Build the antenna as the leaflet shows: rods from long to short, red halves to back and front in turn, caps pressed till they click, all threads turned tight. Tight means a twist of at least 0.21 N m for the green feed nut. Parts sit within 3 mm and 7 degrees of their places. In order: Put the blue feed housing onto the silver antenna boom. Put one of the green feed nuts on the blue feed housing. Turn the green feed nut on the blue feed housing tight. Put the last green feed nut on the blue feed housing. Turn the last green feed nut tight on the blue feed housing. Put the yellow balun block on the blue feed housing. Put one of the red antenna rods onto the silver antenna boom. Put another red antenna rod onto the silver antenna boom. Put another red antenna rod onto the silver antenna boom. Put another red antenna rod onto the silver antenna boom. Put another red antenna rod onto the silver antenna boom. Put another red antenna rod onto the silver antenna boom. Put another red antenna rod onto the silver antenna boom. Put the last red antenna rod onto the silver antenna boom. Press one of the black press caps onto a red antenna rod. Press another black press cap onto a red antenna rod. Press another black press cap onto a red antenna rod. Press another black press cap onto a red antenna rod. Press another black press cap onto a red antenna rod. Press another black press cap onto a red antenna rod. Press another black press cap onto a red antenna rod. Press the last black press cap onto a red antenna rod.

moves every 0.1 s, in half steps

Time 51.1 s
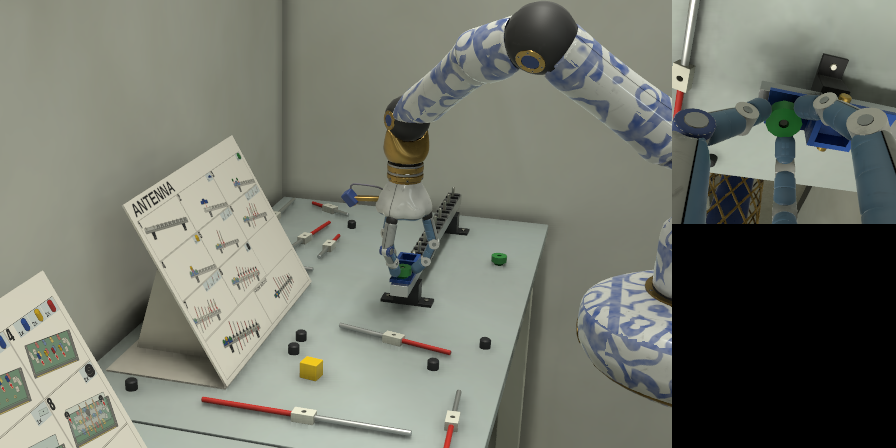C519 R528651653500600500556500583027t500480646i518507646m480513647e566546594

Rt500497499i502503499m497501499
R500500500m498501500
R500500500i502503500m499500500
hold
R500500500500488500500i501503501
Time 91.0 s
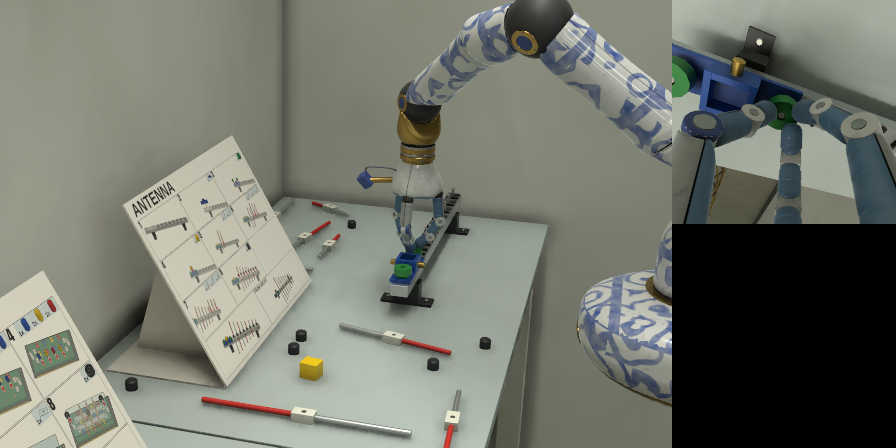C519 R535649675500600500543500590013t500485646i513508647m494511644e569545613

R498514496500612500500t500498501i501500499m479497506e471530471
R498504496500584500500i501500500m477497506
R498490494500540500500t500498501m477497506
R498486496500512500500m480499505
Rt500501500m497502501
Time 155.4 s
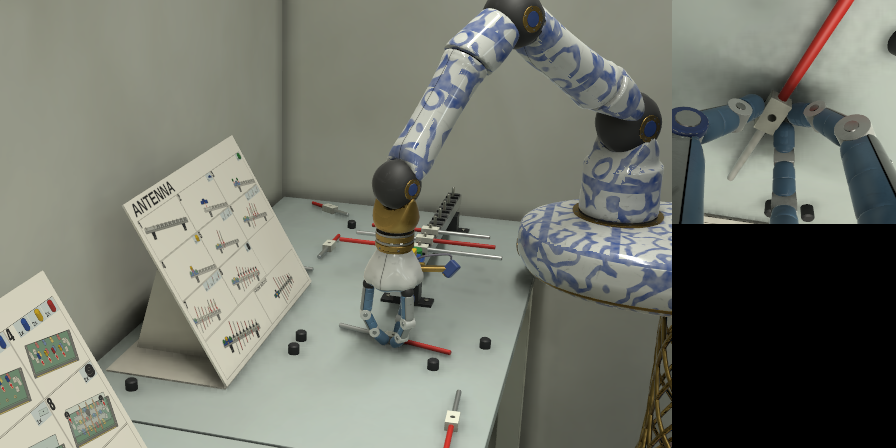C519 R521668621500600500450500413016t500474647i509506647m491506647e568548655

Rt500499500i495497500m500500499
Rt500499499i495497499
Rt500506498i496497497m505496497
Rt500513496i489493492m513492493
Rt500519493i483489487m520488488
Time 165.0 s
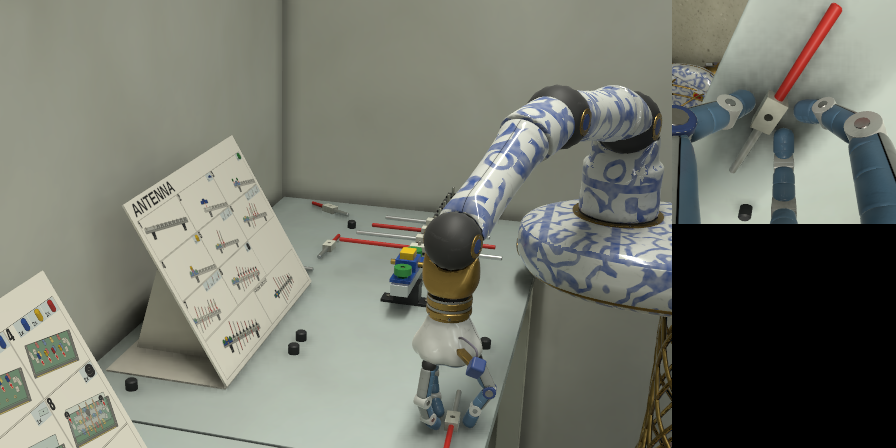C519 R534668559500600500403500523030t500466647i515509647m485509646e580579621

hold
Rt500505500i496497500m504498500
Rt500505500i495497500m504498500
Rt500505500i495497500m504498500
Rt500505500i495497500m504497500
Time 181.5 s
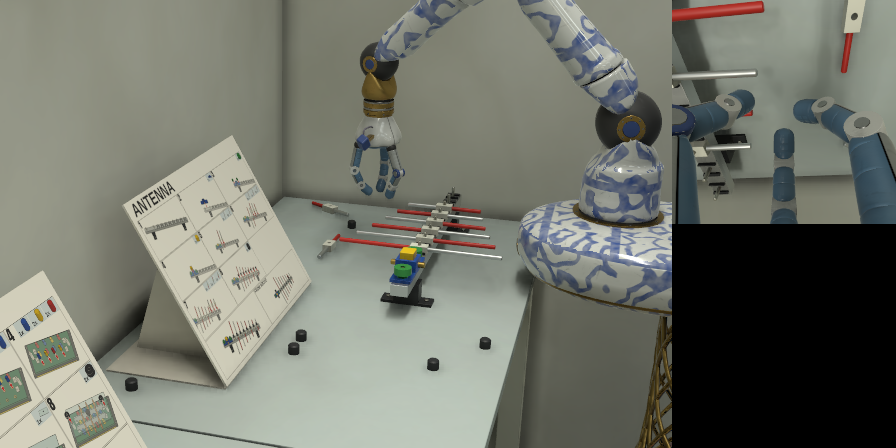C519 R519644737501600501431500573030t500466646i515509646m485509646e575531701

R395534468498426502500
R401532470498434502500
R415528476498448502500
R436522481498462502500
R466512489498480502500
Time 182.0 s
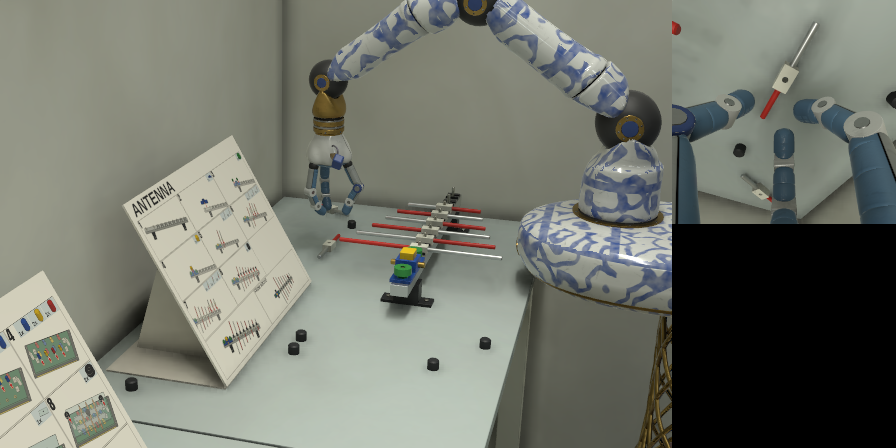C519 R497651731501600500405501532030t500466646i515509646m485509646e562546704

R488504496
hold
R500500500500500502500
hold
R500504500
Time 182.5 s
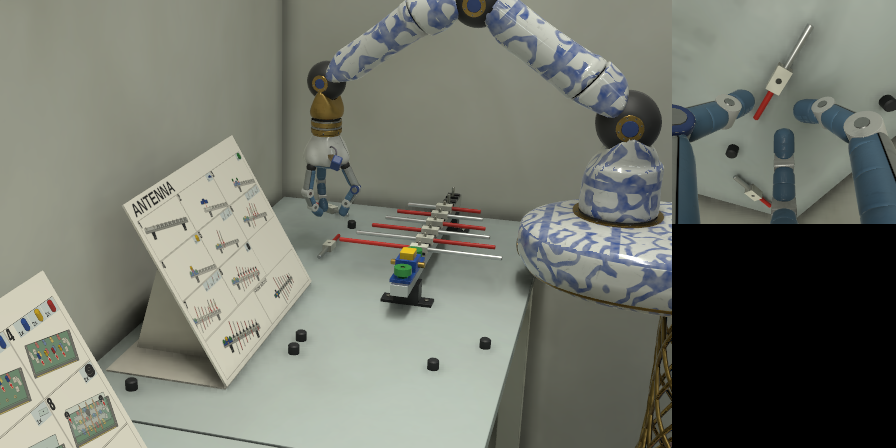C519 R496651731500600500405500531030t500466646i515509646m485509646e561547704

R498526498
R494548496
R494558496
R498560498
R500548500
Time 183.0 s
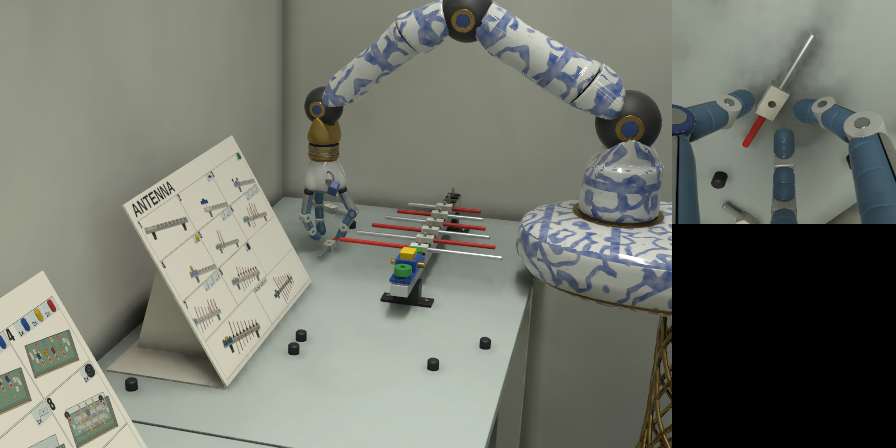C519 R495665730500600500405500531030t500466646i515509646m485509646e557554705

R500536502
R500518500
R500506500
hold
hold
Rt500504500i496498500m504498500
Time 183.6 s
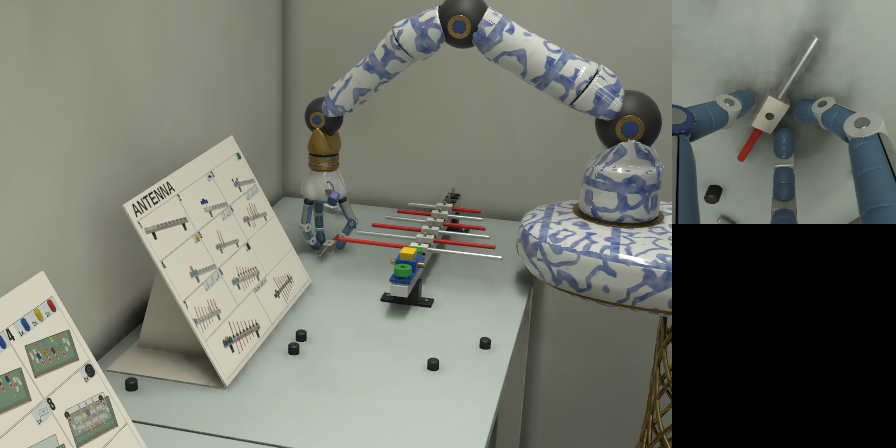C519 R495668730500600500405500531030t500466646i515509646m485509646e555556706

hold
Rt500504500i496498500m504498500
Rt500504500i496497500m504497500
Rt500504500i496497500m504497500
Rt500504500i496497500m504497500
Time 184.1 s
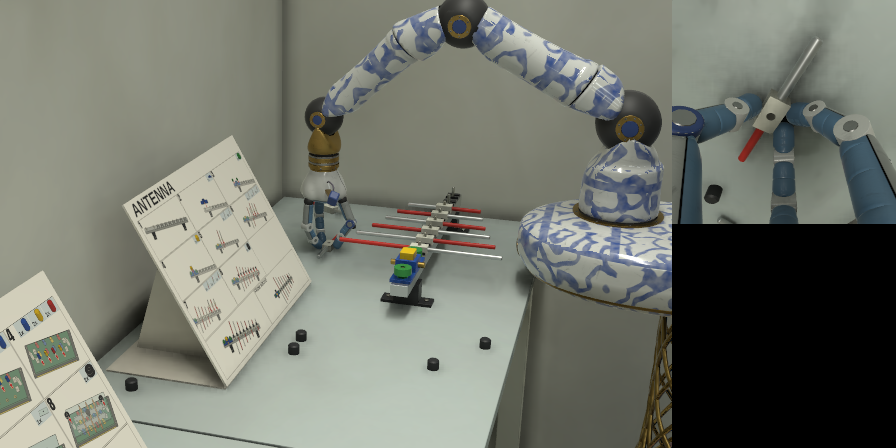C519 R495668730500600500405500531016t500472646i509505647m491505647e556556706

Rt500504500i495497500m505498500
Rt500499500i495497500m503499500
Rt500505498i493496495m507496495
Rt500512495i486492489m514492490
R502494500500498500500t500517493i481489484m519489485
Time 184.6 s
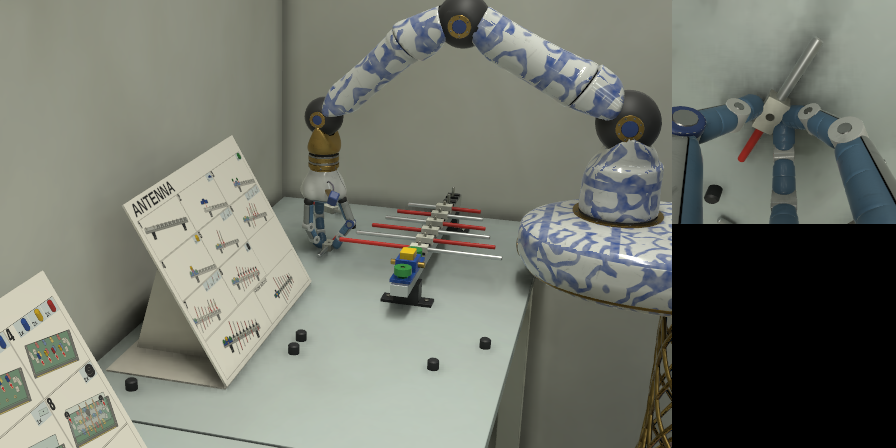C519 R495668730500600500405500531010t500474646i506503646m494503646e556556706

R504466502500490500500
R510434504500478500500t500516494i482490487
R534416513500460500500
R563416525500442500500
R589436536498432498500
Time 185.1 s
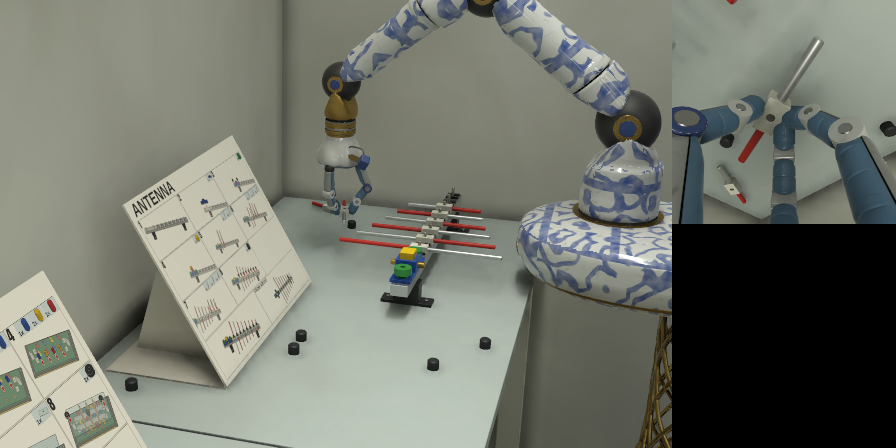C519 R502652733499600500400499502009t500475646i505503645m495503645e566543708

R605460544498426498500
R613476546498420498500
R615484546500420498500
R615488548500420498500
R615488548498422498500
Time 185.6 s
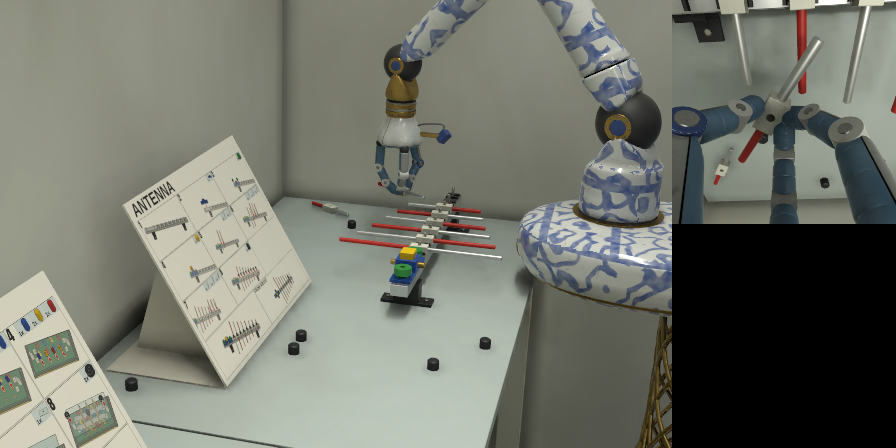C519 R532645745499600500424499435009t500475646i505503645m495503645e587528716

R613488546498428498500
R607490542500434498500
R589492536500448498500
R569494527500464498500
R538496515500480498500
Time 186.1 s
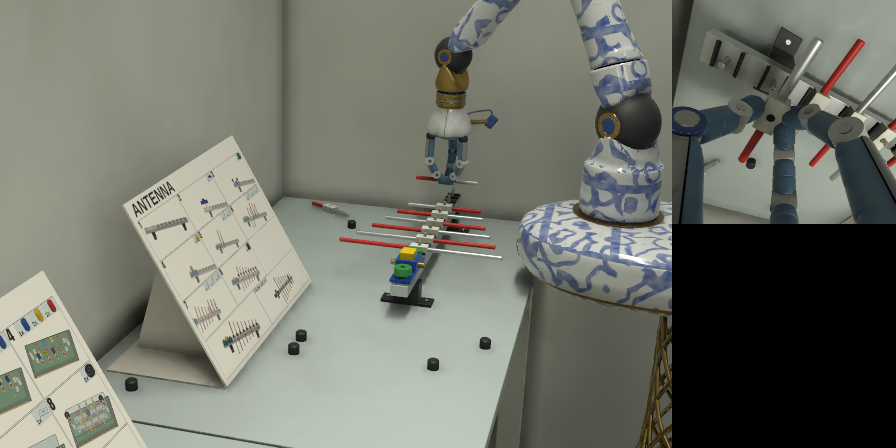C519 R559642756499600500470500405009t500475646i505503645m495503645e603522720

hold
hold
hold
R500510500504500500500
R500522498506500502500
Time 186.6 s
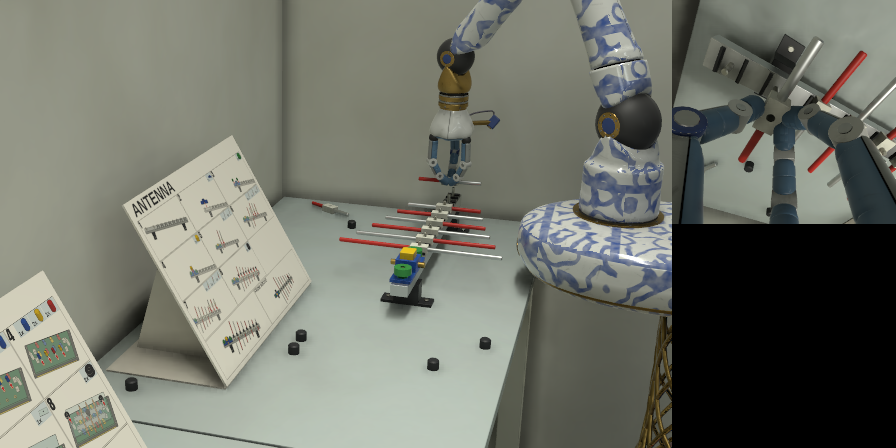C519 R560643756500600501471501404009t500475646i505503645m495503645e604522720

R500524498
R502522498502500500500
R502526500
R500528500
R498524500
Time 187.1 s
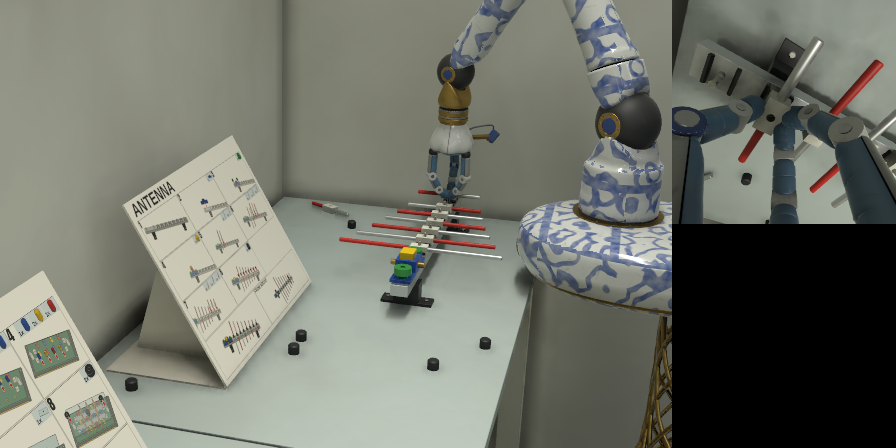C519 R560651756499600503471503404009t500475646i505503645m495503645e600524722

R500518500
R500508500
hold
R500500500
hold
Rt500496499i499499498m500500498
Rt500492499i504502500m496502500
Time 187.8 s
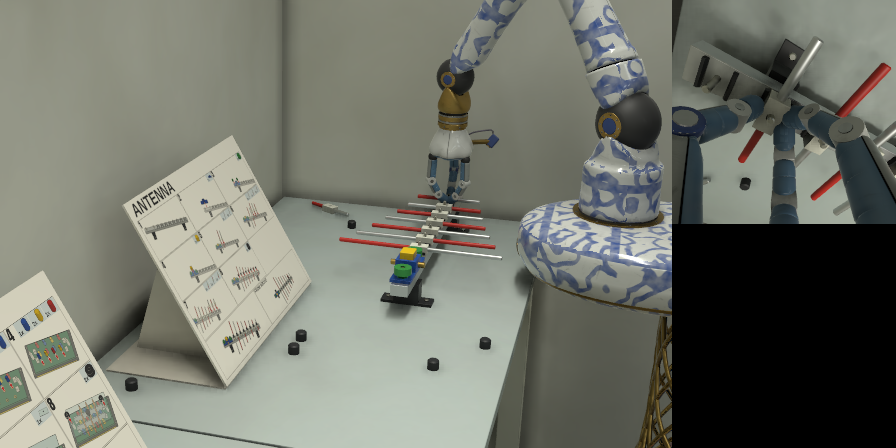C519 R559653756499600503471503404012t500472646i506504645m494504645e599525724

Ri504502500m495503500
Rt500490500i505503500m494503501
Rt500497501i506503501m493504502
Rt500500501i506503501
hold
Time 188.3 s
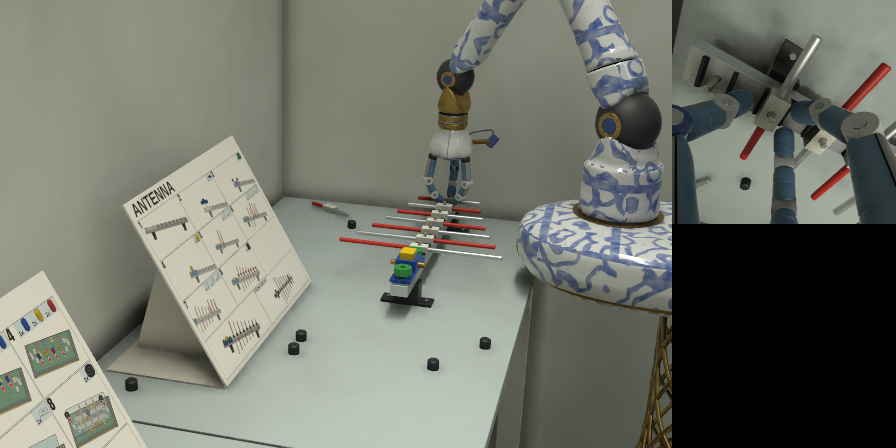C519 R559653756499600503471503404029t500465646i514508646m486508647e599525724

Rt500502501
hold
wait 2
R496470500500502500500e510488478
R486444504500506500500
R452450521500512500500
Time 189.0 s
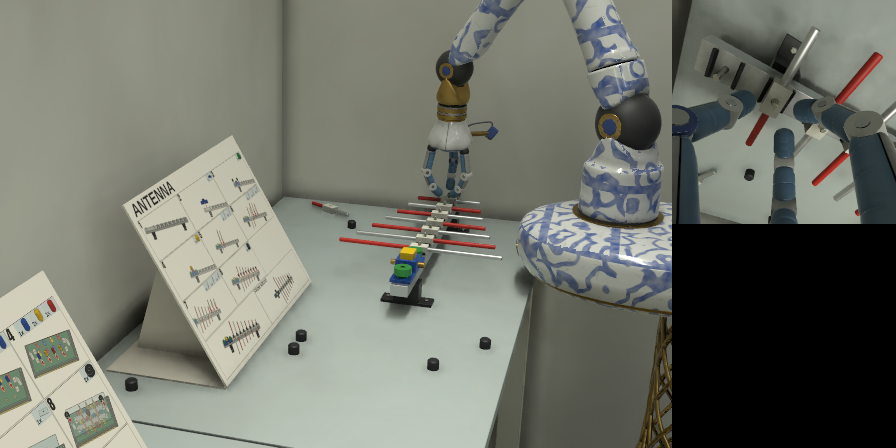C519 R558647756499600504470503405030t500466647i515508646m485509647e601523720

R417476538500518500500
R397498548500524500500
R397510548502526502500
R397516548502526504500
R395518548502528504500
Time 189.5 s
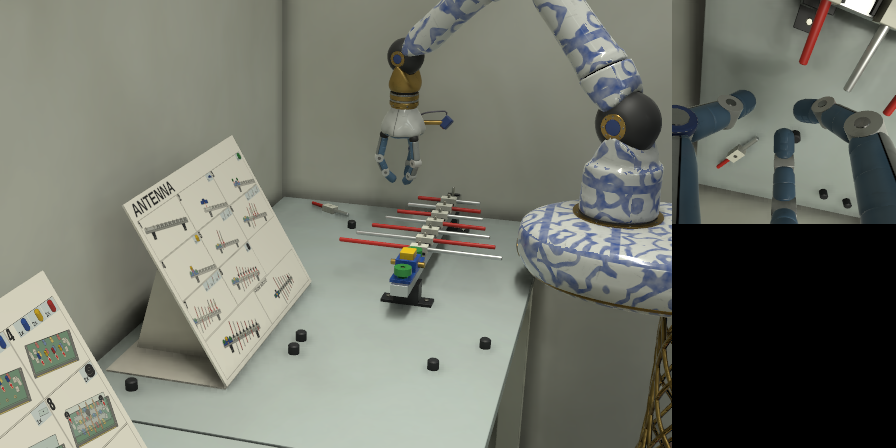C519 R533645768499600503450503413030t500466647i515508646m485509647e586534727

R395518550502528502500
R397518548504528502500
R399518546504526504500
R403518544502522504500
R419516540502518504500
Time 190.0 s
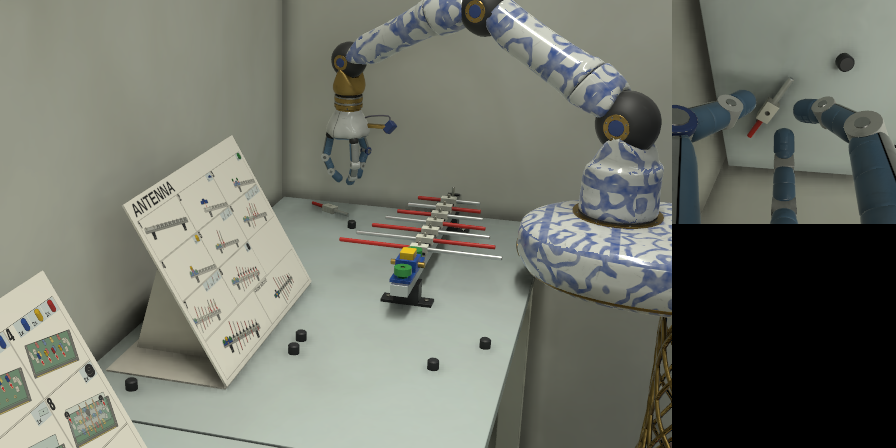C519 R508649780500600504432503427030t500466647i515508646m485509647e568558734

R439512529502512502500
R466506517502506502500
R488504506
hold
hold
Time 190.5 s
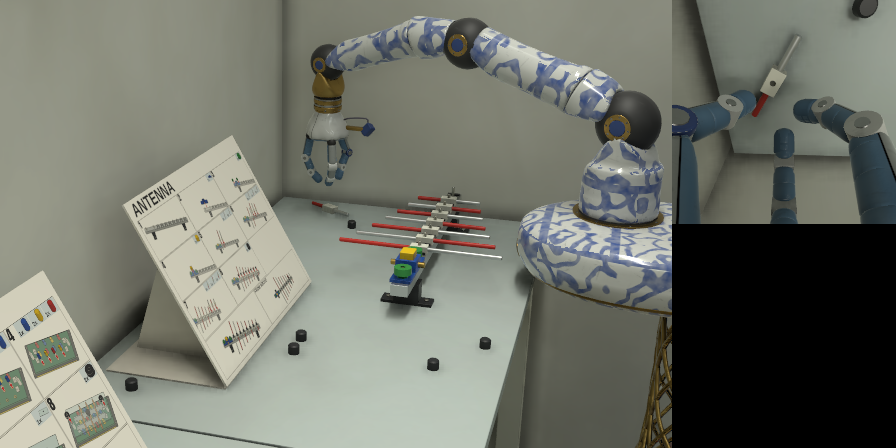C519 R498651785499600505426503432030t500466647i515508646m485509647e563571736

R500536506
R500570508500498500500
R500574508
R500558504
R500536502
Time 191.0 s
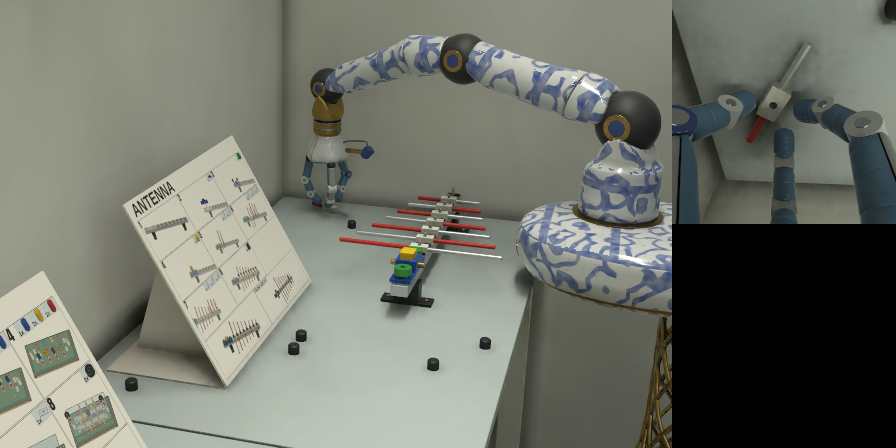C519 R498666786499600505427503432030t500466647i515508646m485509647e561579738

R500520502
R500508500
hold
hold
hold
Rt500505500i496498500m505497500
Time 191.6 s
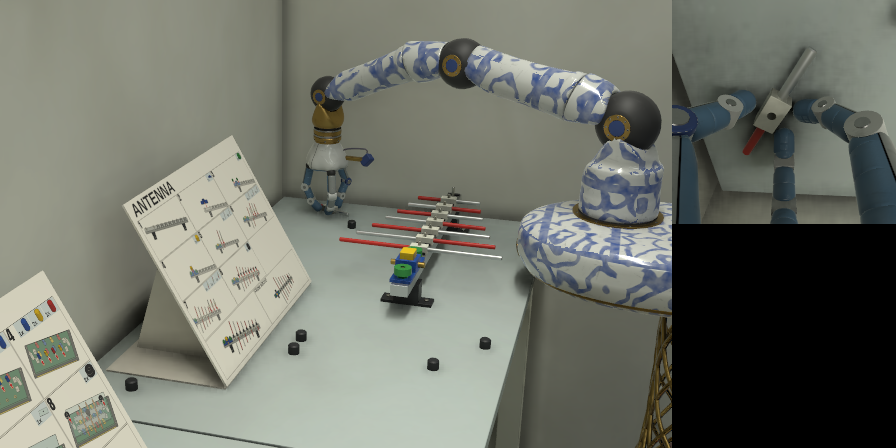C519 R498668787499600505427503432030t500466647i515508646m485509647e561581738

hold
Rt500505500i496498500m505497500
Rt500505500i496498500m505497500
Rt500505500i496498500m505497500
Rt500505500i496498500m505497500
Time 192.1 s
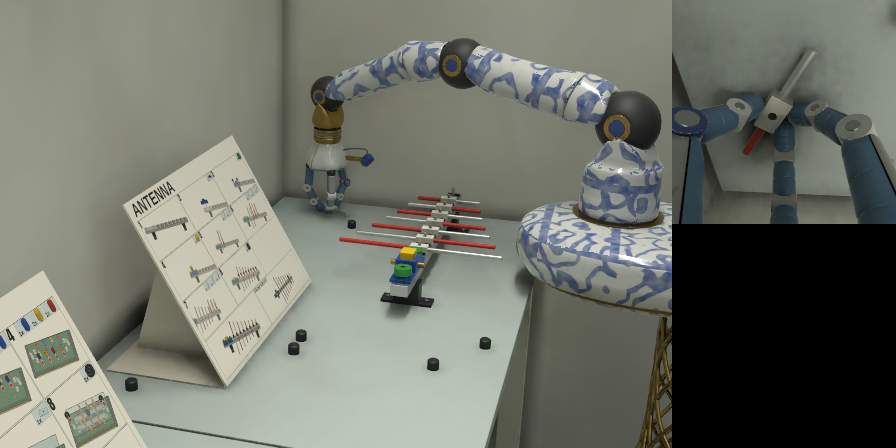C519 R498668787499600505427503432016t500474647i510506647m491505647e561581738

Rt500500499i495497500m501499499
Ri495497500
Rt500503499i499498499m503497498
Rt500511497i492495494m511493494
R500494500500502502500t500517494i485491488m518489488
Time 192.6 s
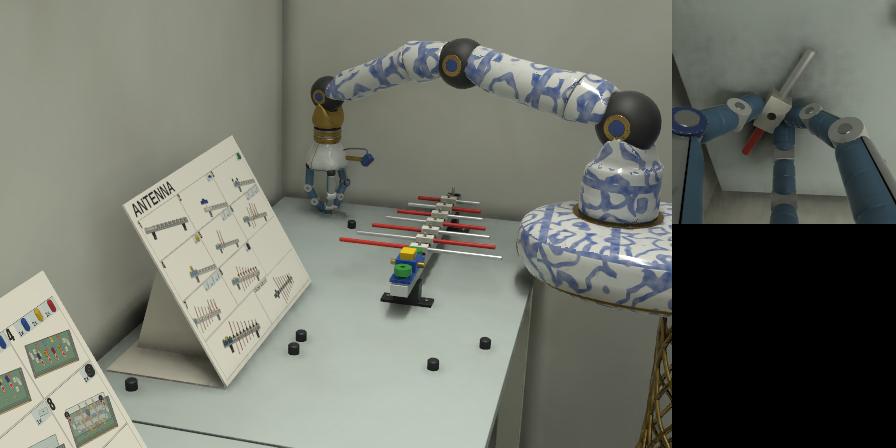C519 R498668787499600505427503432012t500474647i507505647m493504647e561581738

R504464498500518502500t500519492i480488485m521487485
R512430496500538502500i481488486
R534416491498564502500i482489486
R560420487496586500500
R578440484496598500500
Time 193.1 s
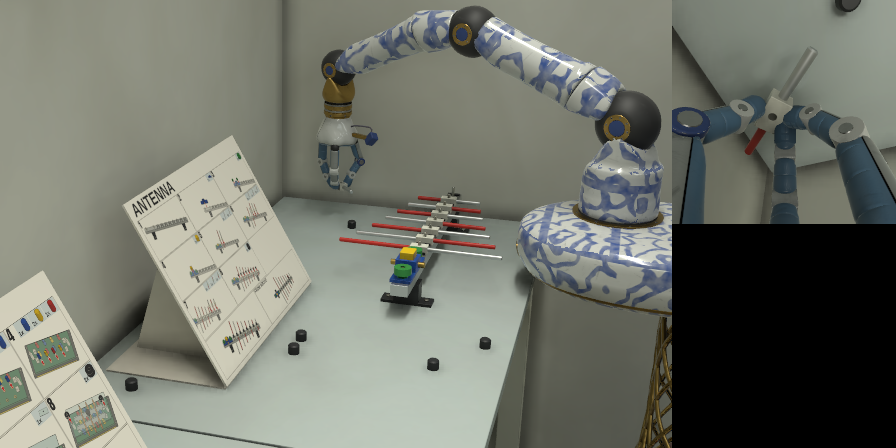C519 R503654785499600505407500462009t500475646i506504646m495504646e566562735

R588460484496600500500
R592474484496600500500
R594484484496602500500
R592488484496602498500
R592490484498602496500e521454464
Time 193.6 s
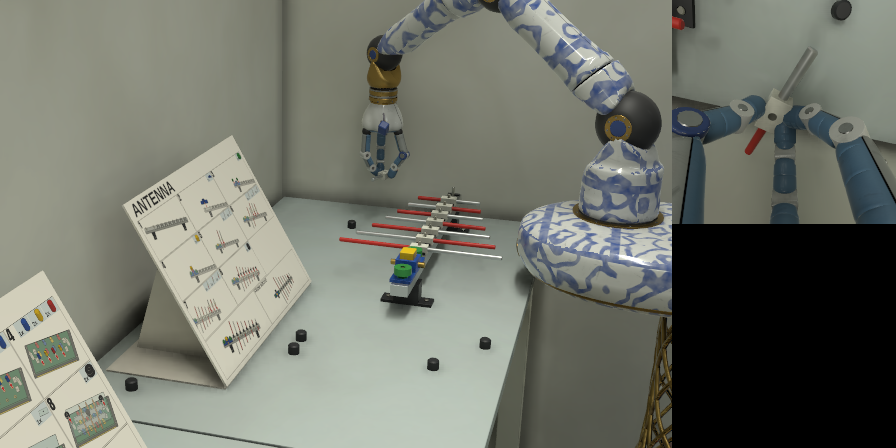C519 R529646780500600501420499560009t500475646i506504646m495504646e576542726

R594490484498600496500e519460464
R594490484498600498500
R598490484498598496500
R598490484498594496500
R586490484498578496500
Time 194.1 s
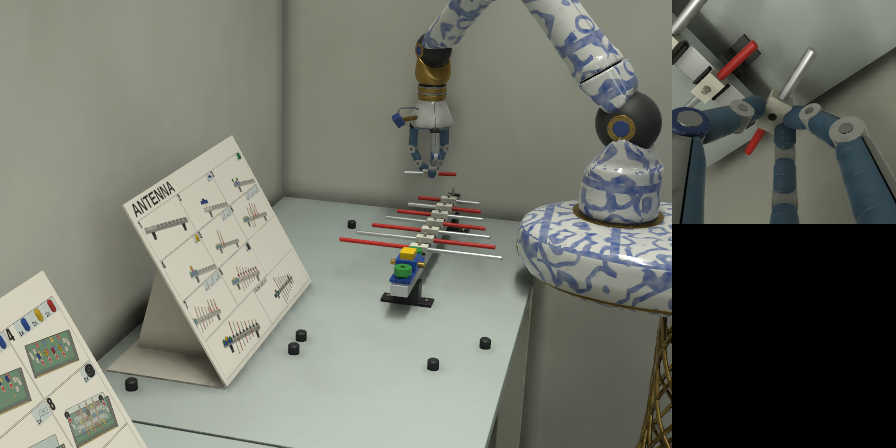C519 R552643776501600499492501600009t500475646i506504646m495504646e583531717

R572492486498560496500
R542496493498534496500
hold
hold
hold
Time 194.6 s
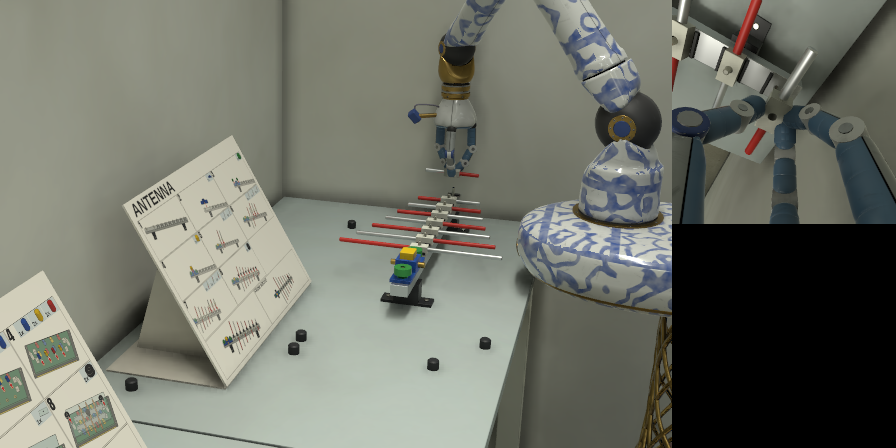C519 R564642773502600497529502596009t500475646i506504646m495504646e586528715

R504510500498502496500
R506522500494504494500
R504526500
R500522500498500498500
R500524500
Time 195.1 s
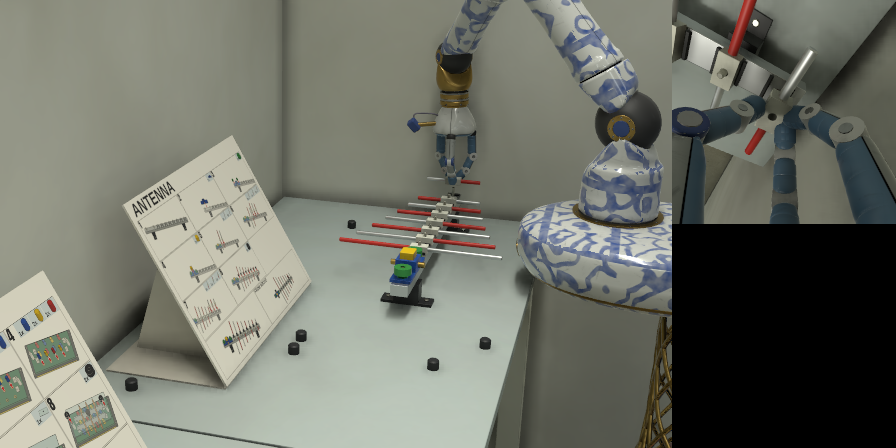C519 R565647773505600494530504595009t500475646i506504646m495504646e583532718

R500530502
R500526502
R500518500
R500510500
hold
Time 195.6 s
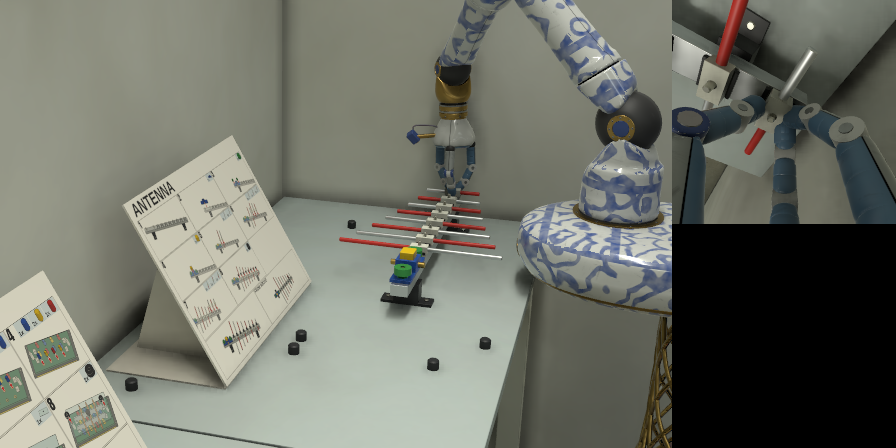C519 R565653773506600494530504595009t500475647i506504646m495504646e581534720

hold
Rt500499499i499499498m503497497
Rt500493499i504502500m495502500
Rt500494498i504502500
Rt500494498i505503501m495502500
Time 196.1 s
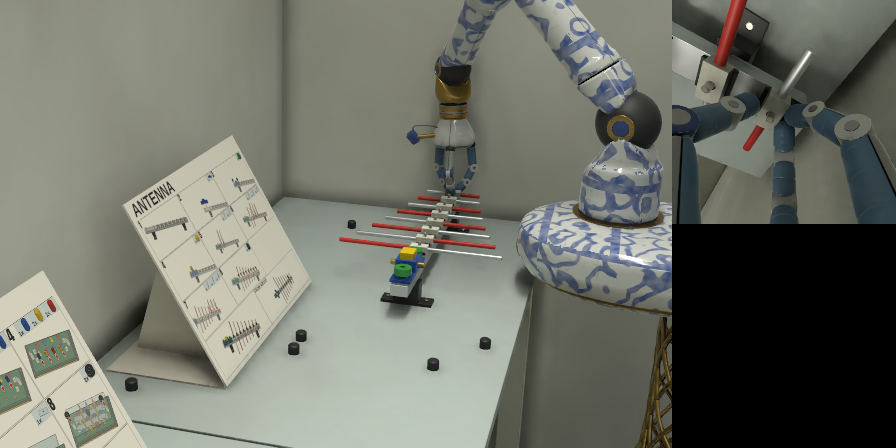C519 R565653773505600494530504595018t500469645i509505645m491505646e581534720

Rt500494500i505503501m495503500
Rt500497502i505503501m494503501
Ri505504501
Rt500501501i506504501
Ri507505502
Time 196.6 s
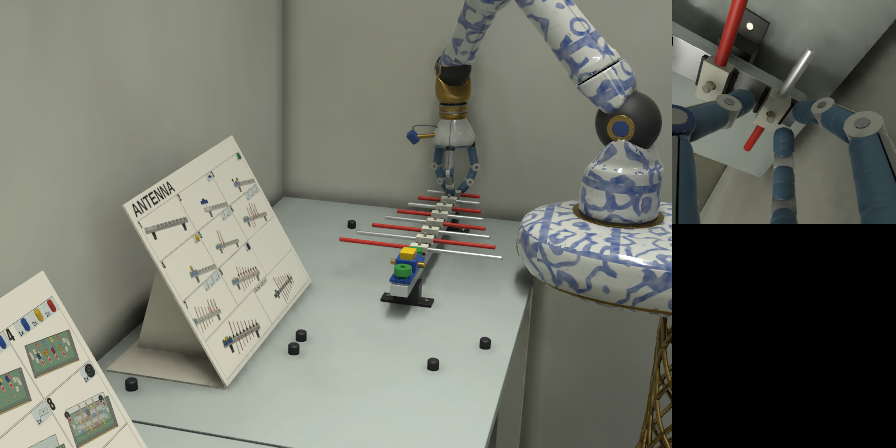C519 R565653773505600494530504595029t500465647i514508646m486508647e581534720

Ri504502501
Ri500499500
Ri498498500
R498494500t500503500i501501500m496503500
R494470500t500508500
R482448500t500509500i502501500m497502500
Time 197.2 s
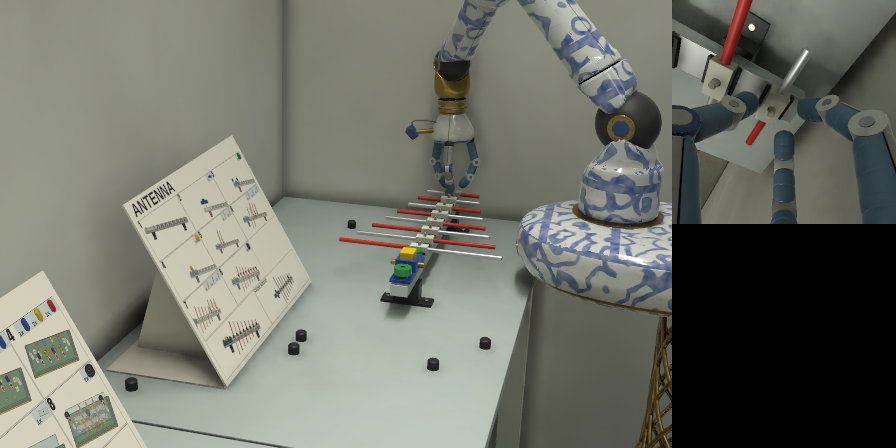C519 R564649773505600494530504595031t500471647i518511647m482511647e581533719

R448454491502500502500t500502499i495497498m504498498
R414478482502500502500t500501500i501500500m499500500
R396498478504500502500t500503500i501500500m499500500
R391512476504498504500t500507498i495497497m505497497
R391518474504498504500t500512496i486492493m514492493
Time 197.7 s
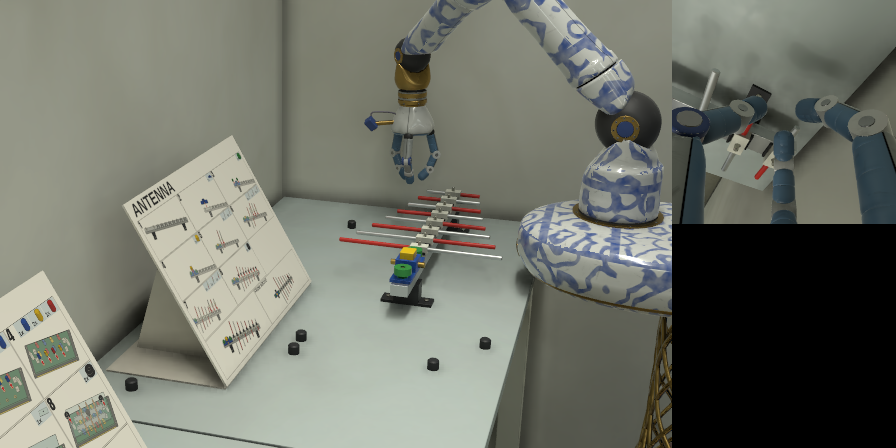C519 R539646768503600497529502596022t500478645i515508645m485508645e575536714

R389520474504498504500t500502501i502501501m498501501
R391520476504498506500t500501500i500500501m500500501
R401518476t500496502i509506504m490506504
R418516480502500504500t500498501
R436512485
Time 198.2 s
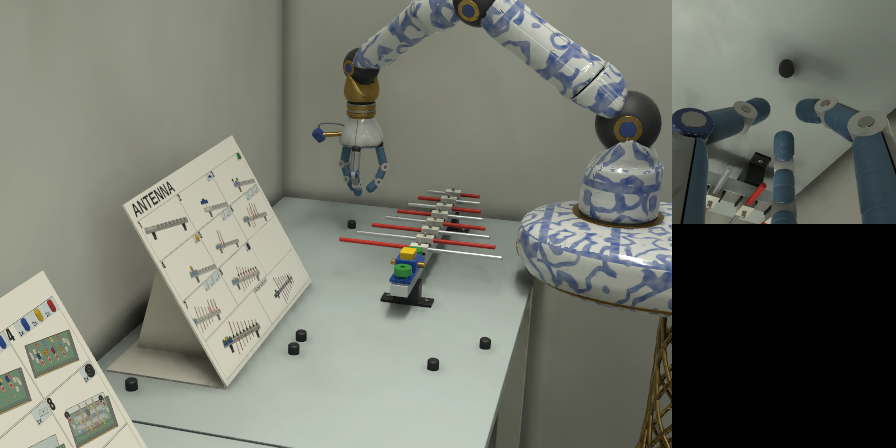C519 R513651762501600499529500596026t500478646i517510646m482510646e563548711

R466506493502500504500m498501501
R490502498
Ri501500500
hold
R500504500
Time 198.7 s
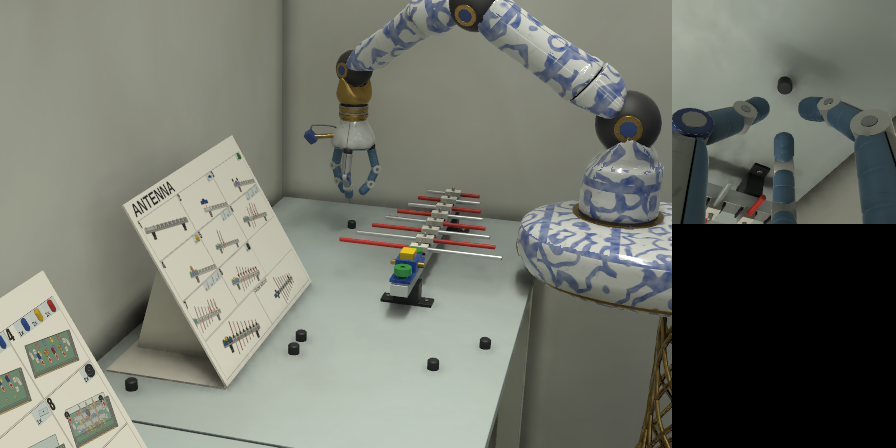C519 R510651762500600500529500596028t500478646i519511646m481511647e561550711

R500524502
R502548504
R502560504
R500560502
R500550502
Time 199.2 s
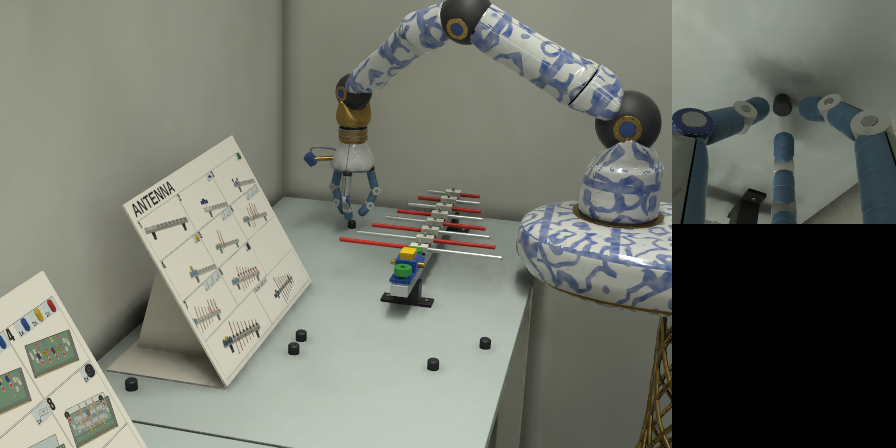C519 R510663763500600500529500596028t500478646i519511646m481511647e558556713

R502536500
R500518500
hold
R500500500
hold
Rt500502500i498499500m503498500
Rt500505500i496498500m505497500
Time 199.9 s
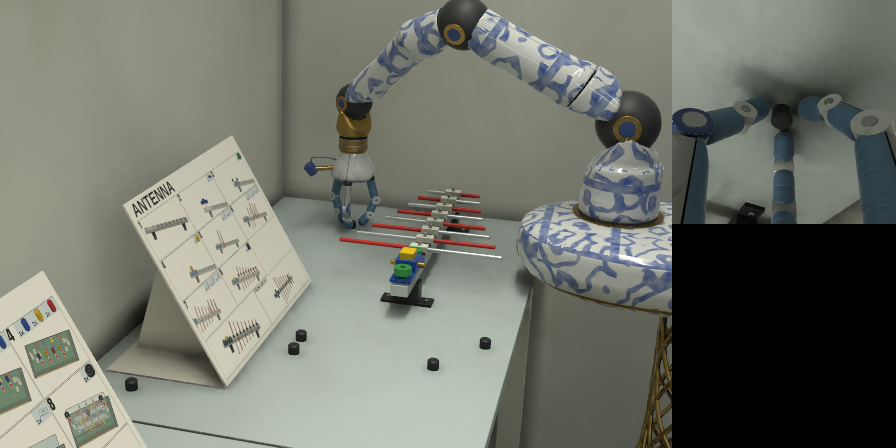C519 R510668763500600500529500596028t500478646i519511646m481511647e557558714

hold
Rt500505500i496498500m505497500
Rt500505500i496498500m505497500
Rt500505500i496497500m505497500
Rt500499500i496497500m500500499
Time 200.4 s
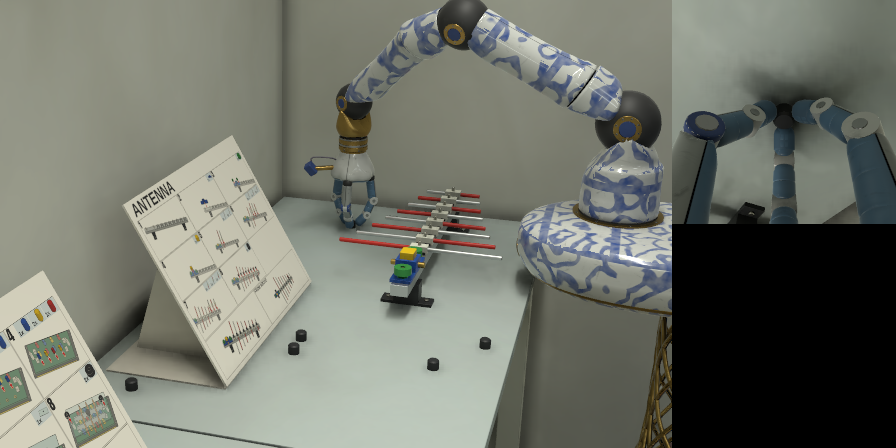C519 R510668763500600500529500596015t500485647i514508647m487508648e557558714

Rt500503498i497498498m505497497
Rt500508496i492495495m510494494
Rt500510496i491495495m512493494
R500494500i491495495
R504466500
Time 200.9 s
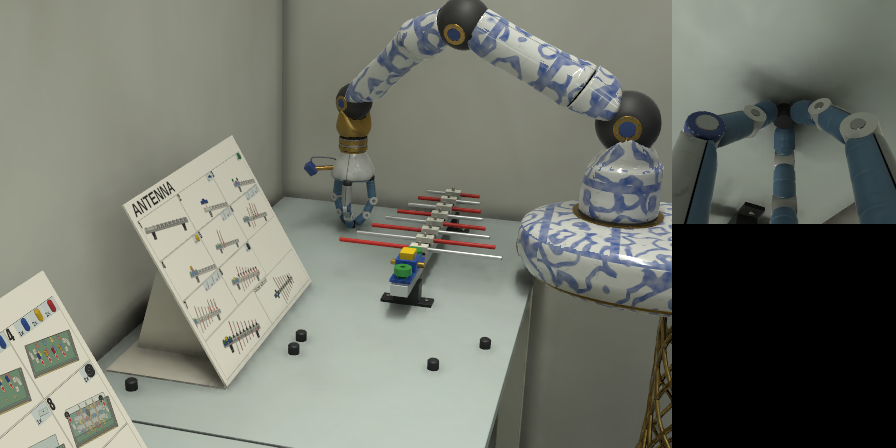C519 R510668763500600500529500596013t500485647i513507646m488507647e557558714

R510434500m510493495
R536416503t500508496
R564416511t500509496i490494495m511492494
R590434516t500510495i488493493m513491492
R608456518t500511494i487493492m514491491
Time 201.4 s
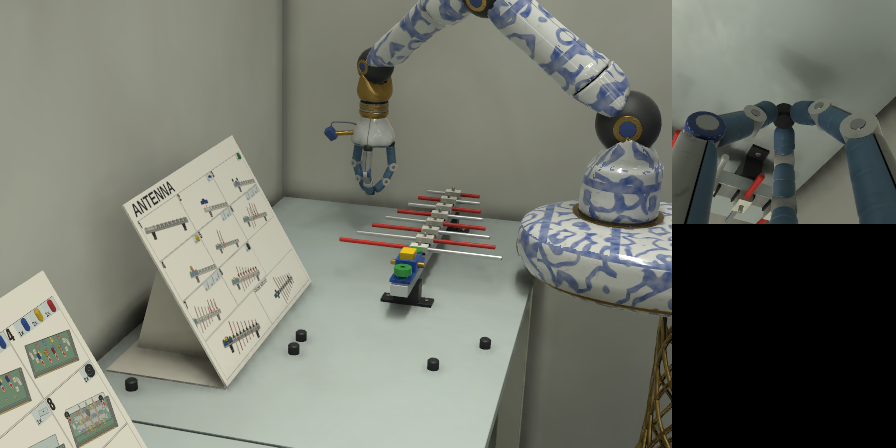C519 R523649764499600500529500596013t500485647i513507646m488507647e568542711

R616472520m514491492
R620480519
R618486520t500511495i488493493
R612488518e546468503
R594488516
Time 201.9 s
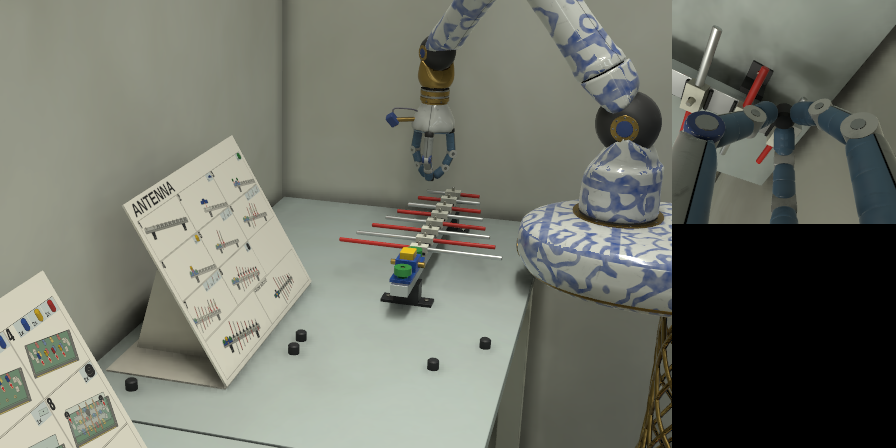C519 R554643769499600501529500596012t500485646i512507646m488507647e584529712

R572490510
R540496507
Rt500510495i490494494m512492493
Rt500508497i492495496m509493495
R500500500
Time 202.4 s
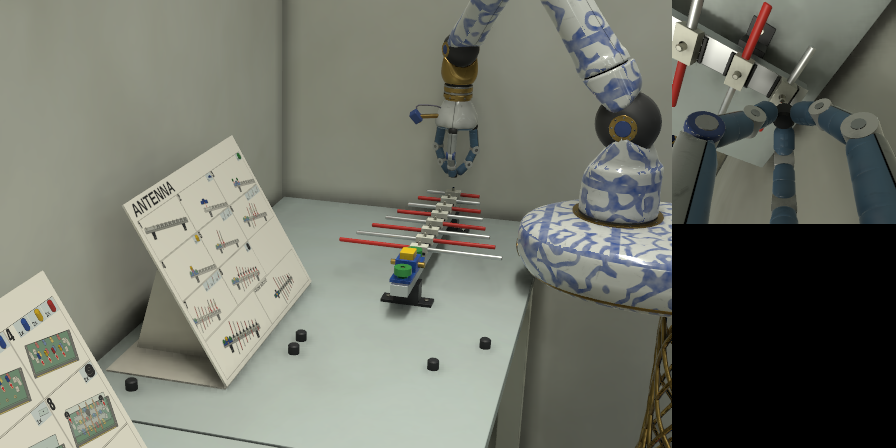C519 R564642771500600500529500596013t500485646i512507646m488507647e588526713

R502502500t500510495i490493494m512492493
R502512500500500498500t500515492i483490490m518489488
R500522500t500517491i481489488m520487487
R498524500502500498500m520487486
R500522498i481488488
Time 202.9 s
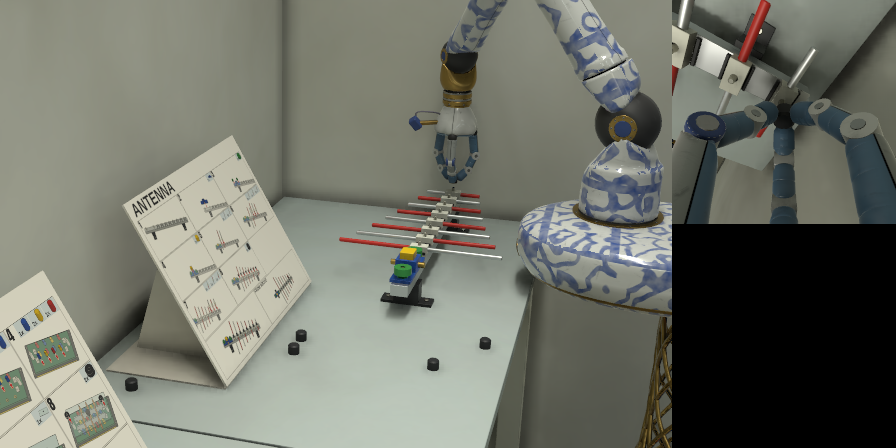C519 R564646771501600501529499596012t500486646i512507646m488507646e586528714

R500520498m520487487
R500518500
R500512502
R500506502t500517491
Rt500518490i481488487m521487486
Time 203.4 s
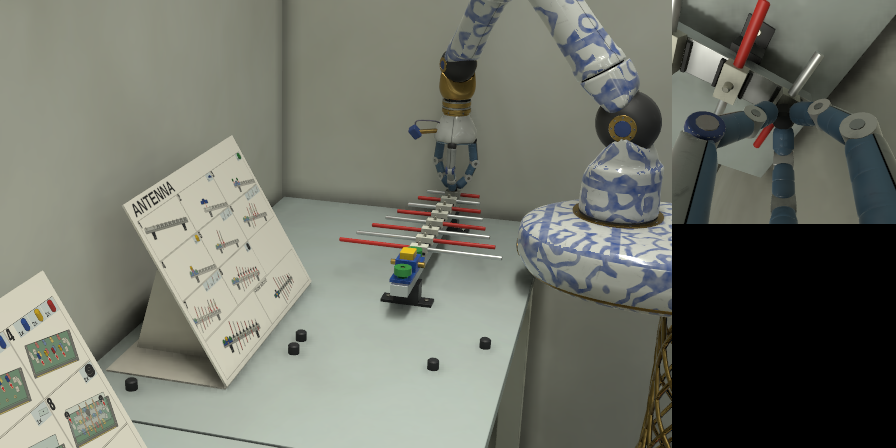C519 R564649771501600501528499596012t500486646i512507646m488506646e584530715

Rt500520488i478486484m524486483
Rt500523486i475484481m528484479
R500506500
R500510500
R498512502
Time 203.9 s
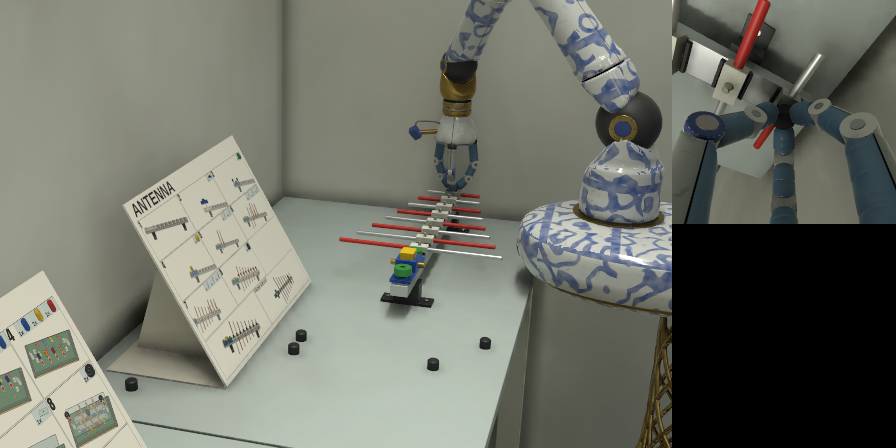C519 R564650770501600501529499596011t500486646i512507646m489507646e584530715

R498514502
R498514502
R498512502i474485481m528484479
R498504502
R498498502
R498494502
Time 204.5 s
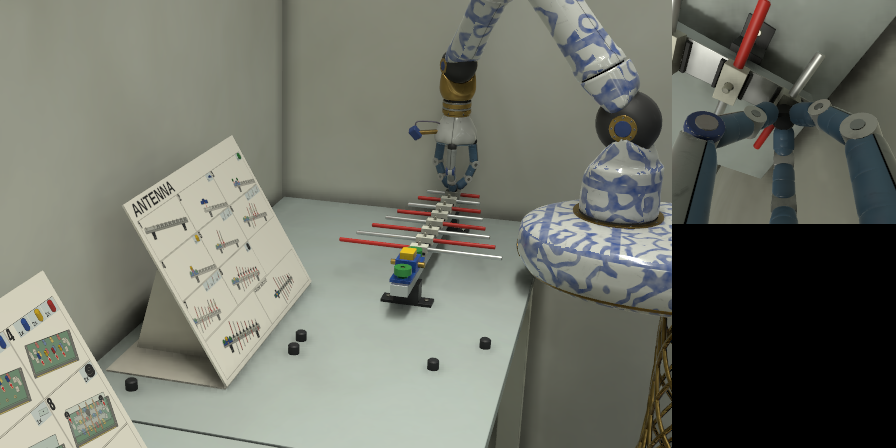C519 R564650770501600501528499596011t500486646i511507645m489506646e584530715

R498490502
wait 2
Rt500517491i480488486m522487485
Rt500506497i493495496m508495496
Rt500499500i501500500m499500500
Ri501501500m499501500
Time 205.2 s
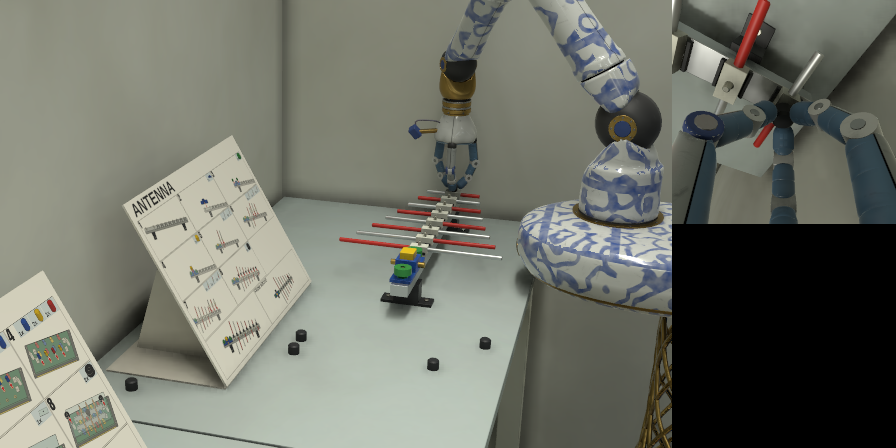C519 R564649771501600501528499596014t500484647i512507646m487507647e584529715

Rt500499499i501501499m499501499
R500498500t500499499i502502500m499501499
Rt500495499i505503500m495503499
Rt500495500i505502501
Ri504502501
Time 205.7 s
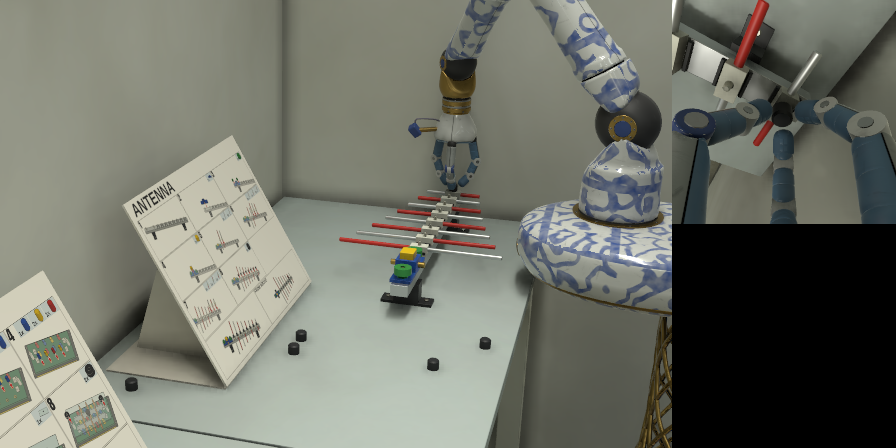C519 R564649771501600501529499596022t500481646i515510646m484509646e584529715

Rt500499501
R498494500
R490466496i501500500
R474442491
R436454479
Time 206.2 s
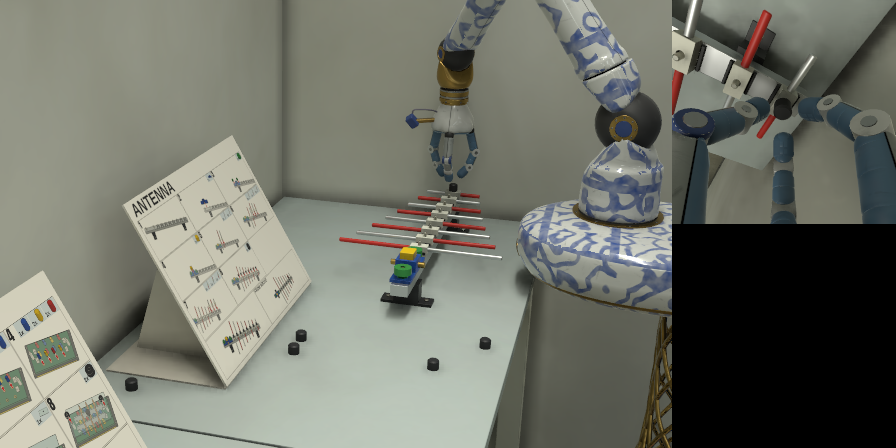C519 R562644770501600501529499596027t500479647i518511646m481511646e586527712

R397482470
R375504465
R373516463500498500500
R373520463500490502500
R375520463500480504500
